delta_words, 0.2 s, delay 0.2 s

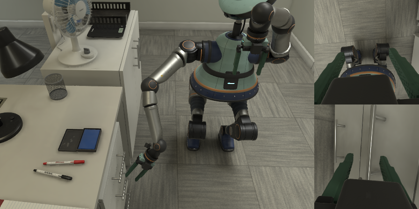R -130 1113 728, -60 76 -23, -79 -61 5, 47. L 342 554 826, 0 100 0, -100 0 4, 80. Camera 1514, 0 66 75, 100 1 0

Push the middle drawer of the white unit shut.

R right 30 up 16 away 5 tipaway 1 open 3
